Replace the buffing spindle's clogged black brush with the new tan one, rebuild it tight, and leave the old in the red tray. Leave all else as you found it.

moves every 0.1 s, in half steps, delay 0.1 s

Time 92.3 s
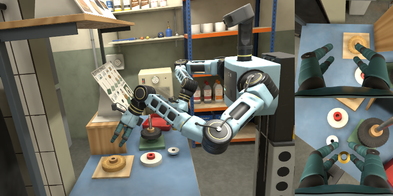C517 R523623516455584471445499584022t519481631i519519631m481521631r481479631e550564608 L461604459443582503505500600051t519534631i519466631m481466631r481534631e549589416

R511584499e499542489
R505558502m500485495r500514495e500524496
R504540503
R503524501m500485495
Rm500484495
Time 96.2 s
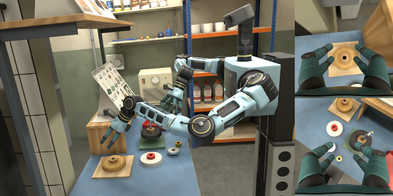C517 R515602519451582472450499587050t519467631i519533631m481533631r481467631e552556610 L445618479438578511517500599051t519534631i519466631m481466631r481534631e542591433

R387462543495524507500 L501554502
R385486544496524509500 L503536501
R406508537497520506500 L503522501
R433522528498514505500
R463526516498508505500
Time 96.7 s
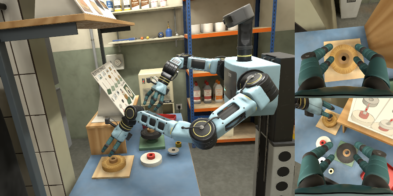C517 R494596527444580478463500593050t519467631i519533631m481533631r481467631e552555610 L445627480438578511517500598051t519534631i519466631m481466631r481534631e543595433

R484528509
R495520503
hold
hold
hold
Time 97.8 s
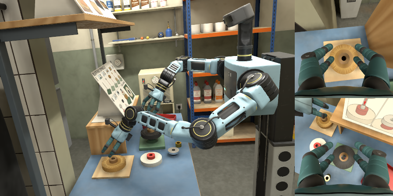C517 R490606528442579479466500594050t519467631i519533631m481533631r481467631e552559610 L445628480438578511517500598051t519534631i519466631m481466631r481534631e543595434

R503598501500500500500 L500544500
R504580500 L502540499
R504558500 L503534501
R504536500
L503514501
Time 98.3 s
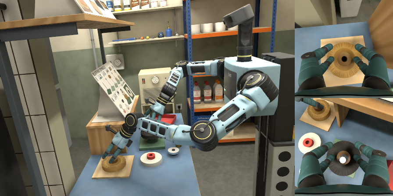C517 R490624528442579479466500594050t519467631i519533631m481533631r481467631e551567609 L445636480438578511517500598051t519534631i519466631m481466631r481534631e544598435

hold
Rt500506500i500494500m500494500r500506500 Lt500494500i500506500m500506500r500494500
Rt500503500i500496500m500496500r500504500 Lt500497500i500504500m500504500r500496500
Rt500511498i500482496m500482496r500517496 Lt500488498i500518497m500518497r500482497
Rt500505500i500495500m500495500r500505500 Lt500495500i500505500m500505500r500495500
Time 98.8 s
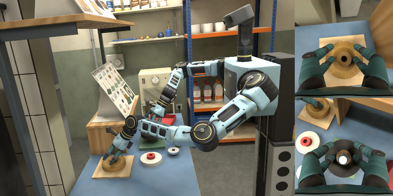C517 R490626528442579479466500594044t519470631i519530631m481530631r481470631e551568609 L445637480438578511517500598044t519530631i519469631m481469631r481531631e545598435

Ri500496501m500496501r500500501 Lt500495500i500504500m500504500r500500501
Rt500503500i500495500m500492499r500508499 Lt500496499i500506499m500509498r500490498
Rt500512496i500480493m500477492r500523493 Lt500487496i500520493m500524492r500476492
Rt500520492i500470485m500467484r500534485 Lt500482492i500529487m500532486r500467486
R502502499t500512495i500480491m500473489r500528489 Lt500489496i500519492m500527490r500473490
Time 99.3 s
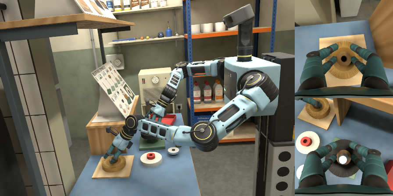C517 R490626528442579479466500594022t519479630i519517629m481524631r481474631e551568609 L445637480438578511517500598021t519520629i519483629m481475631r481526631e545598435

Rt500490504i500516505m500499500r500502500 Lt500510504i500484506m500501501r500498501
Ri500521509m500499501r500503501 Lr500497501
Li500481507m500502501
Rr500505500 Lm500504500r500495499
Ri500504501m500496500
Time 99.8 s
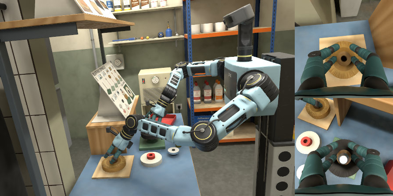C517 R490626528442579479466500594025t519478631i519519630m481526632r481474632e551568609 L445637480438578511517500598025t519522631i519480631m481474632r481526632e545598435

Rm500495499r500506499 Lm500505499r500494499
Lm500506499r500493499
Rm500494499r500507499
Rr500507498 Lm500507498r500492498
Rm500493498r500508498 L499502498
Lr500491498
Rr500508498 Lm500508498
Rm500492498r500509498 Lr500490497
Rr500509497
Rm500491498 Lm500509498r500489497
Rr500510497
Rm500490498 Lr500489497
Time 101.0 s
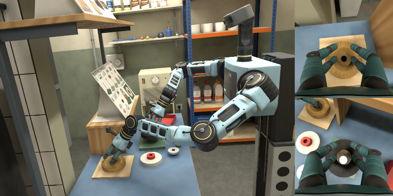C517 R490626528442579479466500594030t519477631i519523631m481525632r481475631e551568609 L444637480438578511517500598029t519523631i519477631m481475631r481526631e544598435

R502490499r500511497 L502490499m500510498r500488497
R500468500m500490497 L502470499
R500440500m500489497 L504440503m500511497r500487497
R503412501r500512497 L509408504500502500500
R503394501m500489497 L523388508m500512497
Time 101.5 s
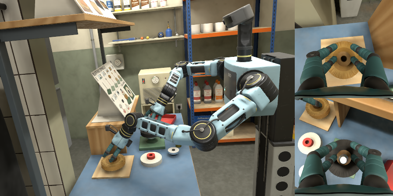C517 R490622528442579479466500594030t519477631i519523631m481525631r481475631e551566609 L444633480438578511517500598029t519523631i519477631m481474632r481525631e544597434

R502384499m500488497 L541380511500504500500r500487496
R503384501r500513497 L561382519500506500500m500513496r500486496
R504390503e505448502 L581392526500508500500
R506404519500506500500m500487497r500514497 L597404533500510500500m500514496e505490476
R513424548500512500500m500487496 L608416540499512498500e506496483
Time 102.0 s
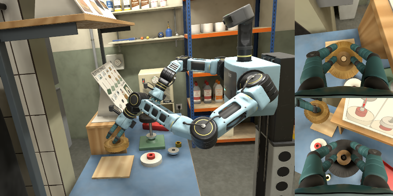C517 R490600528442579479466500594030t519477631i519523631m481525631r481475631e552557610 L453611483438577513520500598029t519523631i519477631m481475631r481525631e543592429

R520450581500520500500m500486496 L615428545499512498500r500485496
R527472609500528500500r500514496 L618436551499514498500m500515496
R530490627500532500500r500515496 L620446559499516498500
R534504637502536499500m500485496 L620452566499518498500m500516495r500484495
R533514640502536499500 L615458573499520498500
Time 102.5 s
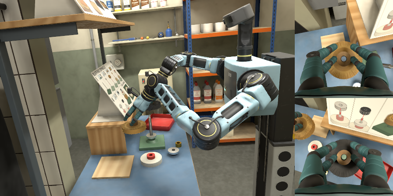C517 R493590544439578487479500598030t519477631i519523631m481525631r481475632e561554620 L475596492439577518529500596029t519523631i519477631m481475631r481525631e544591426

R535524639502536499500r500516495 L607464584501522497500e479478528
R535534639502536499500m500484495 L590472599501524497500m500517495r500483495
R534546634502536499500 L568478613501528497500
R532560626502534499500m500483495r500517495 L535486623499530498500
R529578617502530499500 L498496623500532500500m500518495r500482495
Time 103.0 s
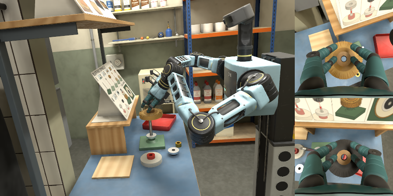C517 R499594572438578502503500600030t519477631i519523631m481525631r481475631e579558632 L494589510443578527543500590029t519523631i519477631m481475631r481525631e540588433

R526596600502526499500 L475506606500526500500
R523612577502520499500m500482495 L468516578503520501500
R518612552500514500500 L475524549503512501500m500519494r500481494
R512598530500508500500m500482494r500518494 L485526522
R510574513m500481494 L493522508501504502500
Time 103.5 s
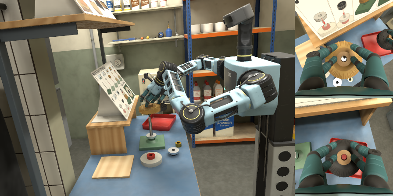C517 R504613592440579512520500598030t519477631i519523631m481525631r481475631e592564637 L491590530449578535557500582029t519523631i519477631m481475631r481525631e536584445

R506552503 L498514501r500480494
R504532500r500519494 Lm500520494
R503518498 Lr500480493
Rm500480494 Lr500479493
R502502499 Lm500521494
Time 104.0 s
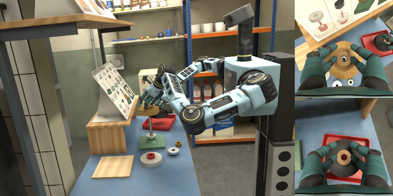C517 R504624594440579513522500598030t519477631i519523631m481525631r481475631e593566637 L490593531449578536558500581029t519523631i519477631m481475631r481525631e537586446

Rm500480493r500520493
Rm500479493 Lm500521493
Lr500478493
Lm500522493r500478492
Rm500478493 L503500498
R503498496r500521493 Lm500522492r500477492
Rm500478492 L505500497
Lm500523492
Rm500477492
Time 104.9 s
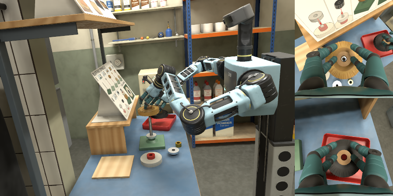C517 R504624594440579513522500598030t519477631i519523631m481525631r481476631e593566637 L490593531449578536558500581029t519523631i519477631m481475632r481525631e537586446

Rr500522492 Lr500476492
Lr500476491
Lm500524491
R502504499m500476491
R503522501r500523492 L503514498r500475491
R503542501e489504497 L505530497
R503562501e486508496 L505544497m500525491
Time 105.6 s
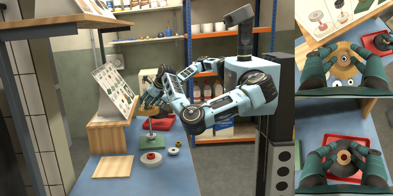C517 R504625594440579513522500598030t519477631i519523631m481525631r481476631e592566637 L490593531449578536558500581029t519523631i519477631m481475631r481525631e537586445

R503570501m500475491r500523491e480510493 L503554498r500474490
R502564499 L503564498m500525490
R504550500t500494500i500507500m500481493r500518493 L503574498e519540489
R504530500t500490500i500511500m500486494r500512494 L503586498
Rm500488494r500511495 L503596498m500526490r500473490
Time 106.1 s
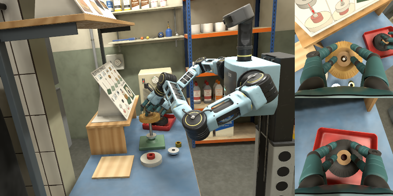C517 R504637594440579514522500598032t519476631i519524631m481525631r481475631e589568636 L491604531449578536558500581029t519523631i519477631m481476631r481525631e539591443

Rm500490495r500509496 L503596498
Rm500492496r500508497 L503588498r500473489
Rm500493497r500507497 L503570498
Rm500495498r500506498 L503550496m500526489r500472489
Rm500496499r500504499 L503530496
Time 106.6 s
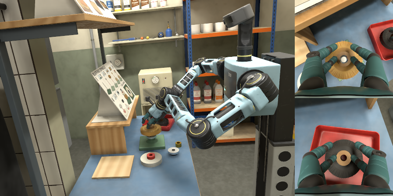C517 R504639594440579513522500598050t519467631i519533631m481525629r481474629e589569636 L491622531449578536558500581029t519523631i519477631m481476631r481525631e544599441

Rm500498500r500503500 Lm500527489
Rm500499501r500502500 L503506498
Rm500500501r500500501 Lr500471488
Rm500501501r500499501
Rm500503501r500498501
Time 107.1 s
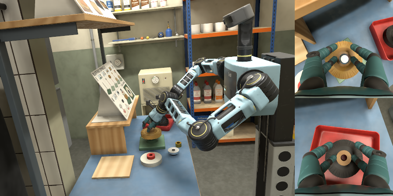C517 R504639594440579513522500598050t519467631i519533631m481527630r481473630e589569636 L491626530449578536558500581029t519523631i519477631m481476631r481525631e545600440

R501498497m500504501r500496501 Lt500506500i500494500m500522491r500476490
R501480497m500505501r500495501 L502500499t500511500i500489500m500516493r500482492
R503460496m500505500r500495500 Lm500515493r500483492
R503448494 Lm500514494r500485493
R506448483502496499500r500498500 L502494499m500512495r500486494
R513454454501486497500m500501500 L503478498m500511496r500488495
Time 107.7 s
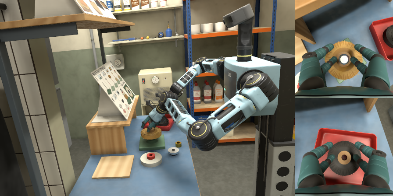C517 R504634594440579513522500598050t519467631i519534631m481532631r481468631e590568636 L491626531449578536558500581049t519533631i519468631m481475630r481525630e545600440

R521464424501478497500t500504500i500496500m500497500r500503500 L503454498m500509496r500490496
R528474395500468496500t500506499i500490499m500490499r500510499 L503422496m500508497r500491497
R533482376502464495500t500503500i500496500m500497500r500503500 L503396496m500507498r500493498e477462515
R536488368502460495500t500508499i500488498m500488498r500512498 L503386496m500505499r500494499
R537492362502458495500t500499500i500502500m500502500r500498500e426494470 L502390495m500504500r500496500
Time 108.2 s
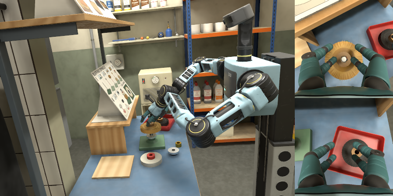C517 R508627579440580505507499600040t519471630i519528631m481528631r481473631e586567635 L491616531449578536558500581051t519534631i519467631m481474629r481525629e542596441

R539496361502458495500e420496464 L495410480500496500500m500502500r500497500
R539498361501458493500t500496501m500505501 L485430458499490498500t500504500i500495500m500497501r500503501
R539498361501458493500m500503501r500497501 L470452427499482498500t500516500i500484500m500481502r500518502
R539500361499458494500 L459466402499476498500t500519500i500481500m500473502r500527502
R539502361499458494500 L451478385499474498500m500477501r500524501
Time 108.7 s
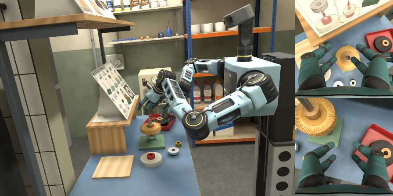C517 R515626551445583489478498598042t519470631i519529631m481529631r481471631e570567627 L488598525448578534555500584060t519539631i519462631m481471630r481529630e539589441

R540506363499458494500 L450486374498472497500
R537516367500460496500 L448492371498470497500m500494499
R536528376500462496500e431514415 L447496369498470497500e520494443
R527538405500470496500 L448498371498470497500
R519544436 L448500371498470497500m500499500
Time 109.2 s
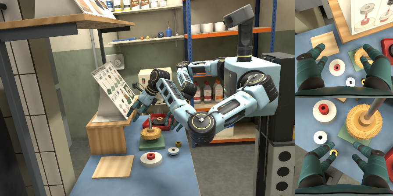C517 R523628523453585475452499588043t519470631i519529631m481530631r481470631e553569612 L478595500444580523537499593089t519553631i519447631m481448631r481552632e541587428

R512542468499490498500 L448500371498468497500
R507536487 L448502371498468497500
R503524496 L448500375498470497500
L451500381498472497500
L460500401499476498500
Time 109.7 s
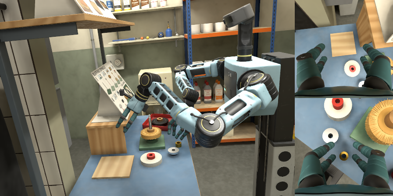C517 R525635515456585471445500583043t519470631i519529631m481530631r481470631e549572605 L467595474443581511517499598090t519553631i519447631m481447631r481553632e545585419

R503502501 L471500424497482499500
L484500456498488501500
hold
hold
hold
